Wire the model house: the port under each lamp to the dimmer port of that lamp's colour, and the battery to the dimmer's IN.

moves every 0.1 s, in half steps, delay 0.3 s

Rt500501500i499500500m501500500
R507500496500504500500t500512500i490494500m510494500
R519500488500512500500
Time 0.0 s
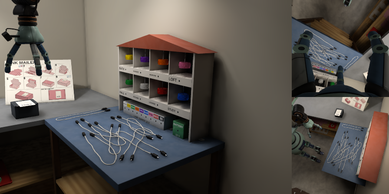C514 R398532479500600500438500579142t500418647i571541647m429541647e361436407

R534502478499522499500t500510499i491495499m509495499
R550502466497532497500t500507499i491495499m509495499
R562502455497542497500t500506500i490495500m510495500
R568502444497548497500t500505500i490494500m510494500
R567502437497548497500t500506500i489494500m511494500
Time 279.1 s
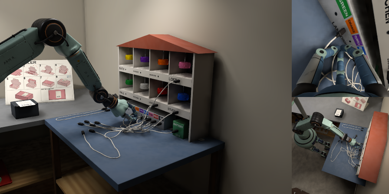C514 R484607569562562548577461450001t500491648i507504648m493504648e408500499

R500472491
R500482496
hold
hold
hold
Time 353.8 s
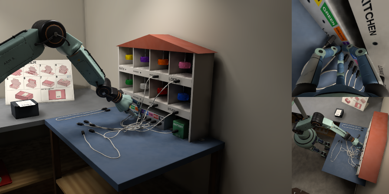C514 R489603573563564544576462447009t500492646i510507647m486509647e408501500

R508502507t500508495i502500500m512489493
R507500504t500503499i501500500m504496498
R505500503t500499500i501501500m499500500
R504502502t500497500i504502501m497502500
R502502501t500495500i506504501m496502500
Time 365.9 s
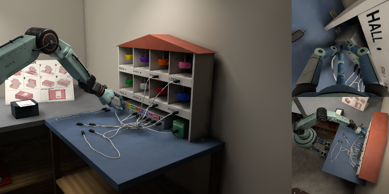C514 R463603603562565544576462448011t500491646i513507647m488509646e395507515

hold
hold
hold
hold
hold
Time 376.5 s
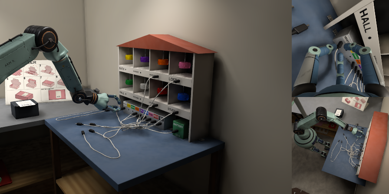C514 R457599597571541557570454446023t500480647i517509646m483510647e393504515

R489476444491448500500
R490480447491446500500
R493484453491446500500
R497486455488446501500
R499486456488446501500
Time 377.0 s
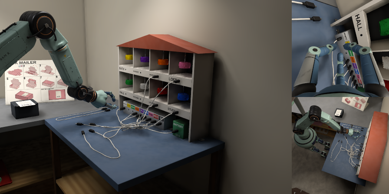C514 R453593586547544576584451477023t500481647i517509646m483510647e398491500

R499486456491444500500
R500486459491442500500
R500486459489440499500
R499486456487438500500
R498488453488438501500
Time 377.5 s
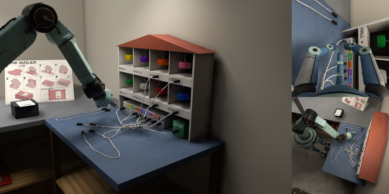C514 R451589575505551586583450525023t500481647i517509646m483510647e406488488

R498492453488436501500
R498496453489436499500
R496508452489436499500
R495520454488436501500
R496540457488440501500
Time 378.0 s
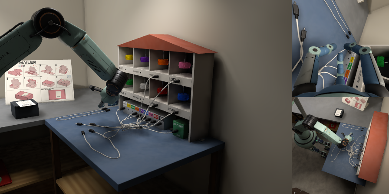C514 R448586562459559569554455571023t500481647i517509646m483510647e415494484

R498556462489444499500
R496556473494466499500
R494550481497486501500
R497528489
hold
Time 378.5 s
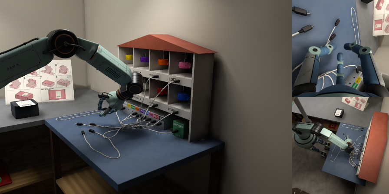C514 R446597551433564537513462591023t500481647i517509646m483510647e424512489

R500500500
hold
R500500500
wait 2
R482502508500498500500
R462506516500496500500
R451512519500494500500
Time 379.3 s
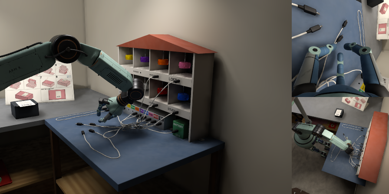C514 R446601549432564535512462592023t500481647i517509646m483510647e425514489

R456520519501494498500
R470526513
R485528506
R495526502
R499522502
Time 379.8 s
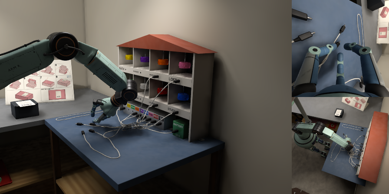C514 R436604553431565533508462592023t500481647i517509646m483510647e421512493

R500514500
Rt500499501
Rm500499500
Rt500497502
R501506503500500500500t500496502
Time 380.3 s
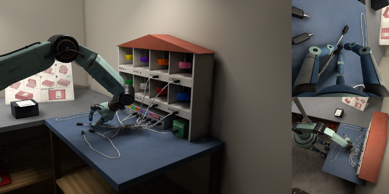C514 R434609553431564533508462592021t500483645i517509646m484511646e422514494

Rm499498500
Rt500495502
hold
Rt500495502
R499502502t500494502
R499500502
R497500501
R497500501t500495502m500501500
hold
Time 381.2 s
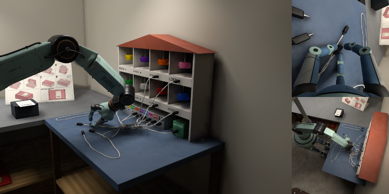C514 R435608554431564533508462592022t500482646i517509646m484509646e422514494

hold
Rt500501500i497498500m509495500
Rm522487485
Rt500515498m522487485
Rt500523492m521488483
Rm517485481
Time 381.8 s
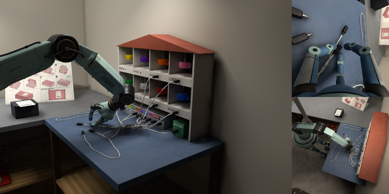C514 R434608554431564533508462592019t500481647i516509646m487507647e421514494

Ri498500500m514485480
Rm505492488
Rm499498497
Rm496501503
hold
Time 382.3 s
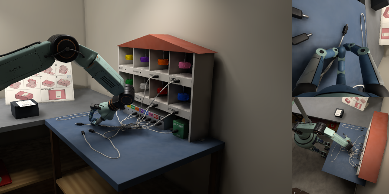C514 R434608554431564533508462592007t500500641i514507647m516493621e421514494

hold
hold
R500498500t500486507i499500500m479511523
R500496500t500478507i503502500m471516524
R500496500t500480506m473515520
Rt500491501m478512513
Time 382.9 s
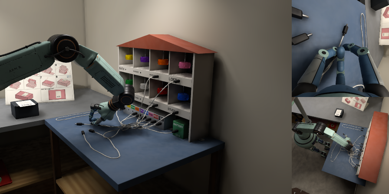C514 R434608554431564533508462592007t500503639i513507647m514493621e421514494

Rt500498500i502501500m487506506
Rt500500499m487505506
Rt500499500m486504505
Rm485503505
Rm484503505
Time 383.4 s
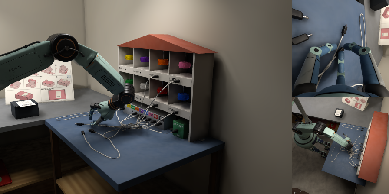C514 R434607554431564533508461592017t500482646i517509647m491509643e421513494

Rm484502506
Rm483502506
Rm482502506
Rm481501506
Rm480501506
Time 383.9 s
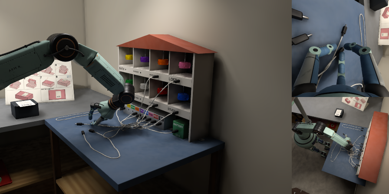C514 R434607554431564533508461592020t500481647i517510647m489511645e421513494

Rm479501506
Rm478501505
Rm477500505
Rm476500505
Rm476500505
Rm475499505
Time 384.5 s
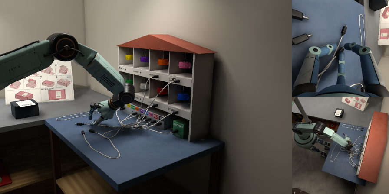C514 R434607554431564533508461592021t500481647i517510647m488512645e421513494

Rm474499505
Rm474498505
hold
Rm473497505
Rm472497505
Rm472496505
Rm471496505
Rm470495505
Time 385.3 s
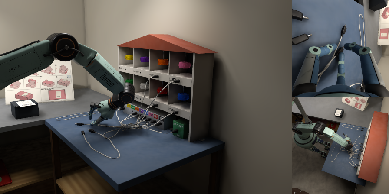C514 R434606554431564533508461592022t500481647i517510647m486512646e421513493

hold
R502510501497502501500m469495505
R511502506497508501500
R520496509495516502500m469495504
R526494512495516502500m470495503
R524494511497512501500m491498501
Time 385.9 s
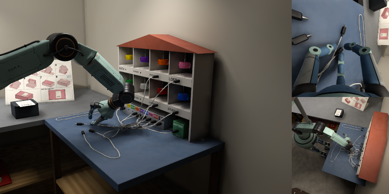C514 R434606554431564534509461592022t500481647i517510647m485511647e421512493

R517496507m500498500
Rm505499499
Rm509499498
Rm513502497
Rm512504498
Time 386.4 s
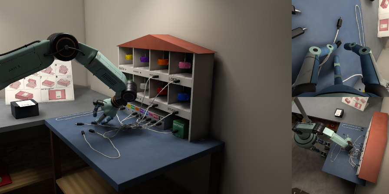C514 R440604556434565539518463591033t500481647i517510647m466505650e422513492

Rm510504498
hold
hold
R478500511502498501500
R459502521503494499500
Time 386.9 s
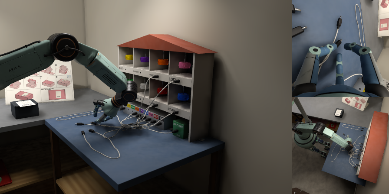C514 R440604556434565539518463591023t500481647i517510647m482509647e422513492

R462506520
R473512513
R487518507
R497520501
R507516495
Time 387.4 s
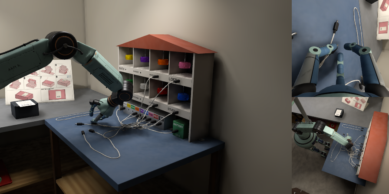C514 R432605560434564538515462591023t500481647i517510647m483510646e419511495

R515508490
R518508487
R517508489t500497501
R513508493
Rt500494502
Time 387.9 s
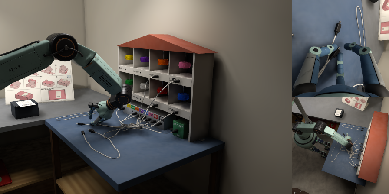C514 R433608559434564538516462591021t500483646i517510647m483510646e421513495

Rt500493502m498500501
Rt500492502
hold
Rt500491503m497499501
Rt500490504
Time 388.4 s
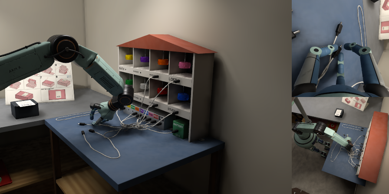C514 R435609558433564538516462591020t500484645i517510647m485510646e421514495

Rm496499501
Rt500489504
R501504498t500489504m496500501
R501502498500498500500t500488504
R504502497500492500500
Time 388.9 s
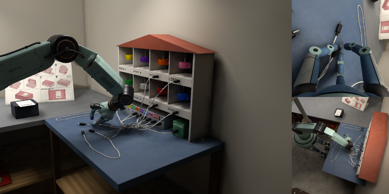C514 R435609558433564538516462591020t500483645i517510647m484509646e421514495

R507504495500488500500
R510504494501486498500t500489503
R513506493499486497500t500490503
R509508496498490499500m500501500
R506510497
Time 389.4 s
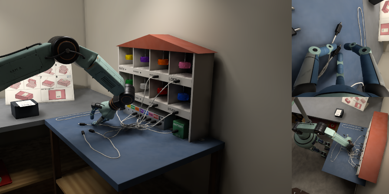C514 R436608558431564535511462592024t500480647i517510647m482509647e422517495

Rt500491503m501500500
hold
hold
R505510498
hold
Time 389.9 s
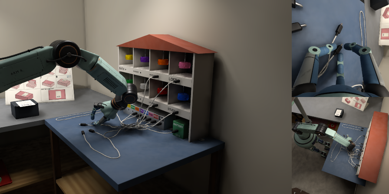C514 R436608557429564530505462592023t500480647i517510647m483510647e422519496

hold
hold
R503508499
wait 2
Rt500491503
R503508499t500501500i496498500m518490493
Rt500504500m523487486
Rt500523492m522487485
Ri499499500m520487483
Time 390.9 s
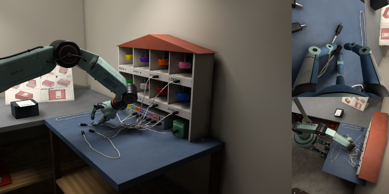C514 R436608557429564530505462592023t500480647i517510647m483510647e422519496

Rt500521492m515482482
Rm510476482
hold
hold
hold
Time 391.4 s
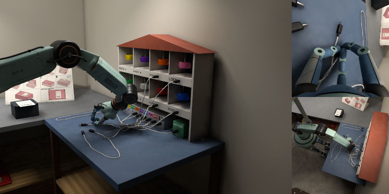C514 R437609557430564530505462593006t500497642i515507647m512496628e422519496

hold
hold
hold
Rm499497499
R500498500t500480506i503502500m468521526
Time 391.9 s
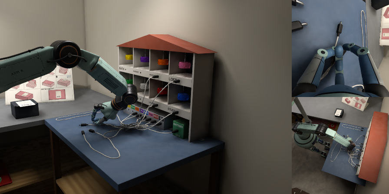C514 R437609557430564530505462592008t500501641i514507647m515487621e422519496

R500492500t500479507m467521526
R500488500t500482505
R500486500m482512511
R502488501t500499500m490507505
R505490503t500500499m494505502
R507492504m498502500
R510496503
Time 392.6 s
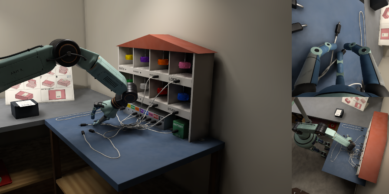C514 R437606557430564530505462592021t500480648i517509647m485508646e422517496

R510498503m501499500
R510500503
R507502504
hold
R500500500
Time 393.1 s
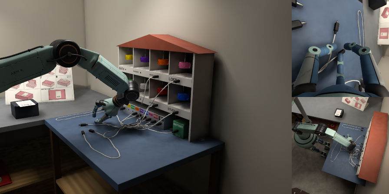C514 R439605558430564530505462592023t500481646i517509647m482510647e423519496

hold
hold
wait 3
R500494509500512500500
R498488520502526501500
R498492521502532501500
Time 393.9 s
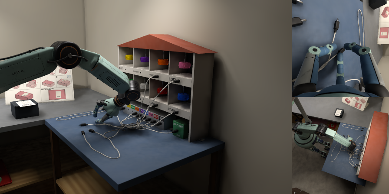C514 R440605559430564530505462592023t500481646i517509647m483510647e423520496

R497500519500530500500
R497512514500522500500
R498524508500512500500
R500526504
R499522502
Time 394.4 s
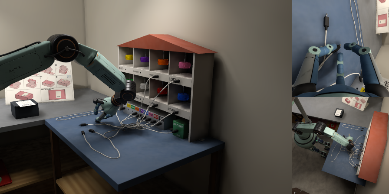C514 R439604564438564546526462589023t500481646i517509647m483510647e420512494

R497514501
hold
hold
Rt500497502m499499500
hold
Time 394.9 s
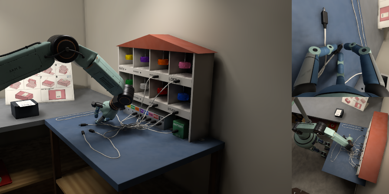C514 R439609564440564548529462588021t500483646i517509647m484511647e421514495

Rm499498500
Rt500496503
Rt500495503m498498500
Rt500502502i495497500m503496500
Rt500504501m504497500
Rt500505500i494497499
Rt500501500i494497499m499500500
Rt500499500i495497500m499500500
Ri496498500
Ri495498500
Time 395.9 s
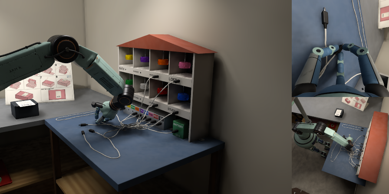C514 R439609564440564548529462588012t500488647i512507647m487509647e421514495

Rt500499500i498499499m500498499
Rt500504499i495497497m505496498
Rt500507497i491495494m510493495
Rt500509496i489494493m512492494
hold
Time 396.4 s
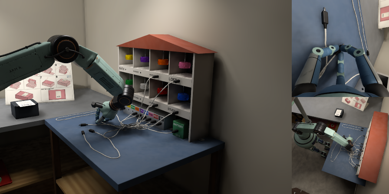C514 R439609564440564548529462588009t500487646i507504647m487509646e421514495

hold
Rm510492494
R500504500i490495494
hold
hold
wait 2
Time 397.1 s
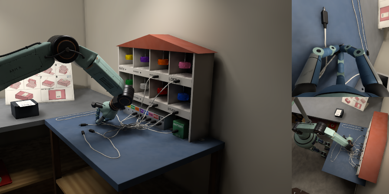C514 R439609565440564548529462588006t500488646i506503646m488508646e421515495

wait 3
Rt500508497i503502500m505495497
hold
Rt500507497
Ri503501500m506493496
Rt500505498i503501500m506492496
Ri503502500
hold
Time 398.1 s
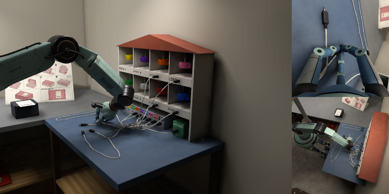C514 R439609564440564548529462588008t500490646i508505646m488510646e421515495

hold
hold
R500504500i501500500
R500506500
hold
hold
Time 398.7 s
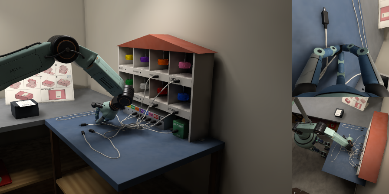C514 R439609564440564548529462588010t500490646i512507646m488510646e421515495

Rt500516492i501501501m516487489
Rt500517491m518486487
R501504503t500516492
Rt500513493m515482488
Rm513480488
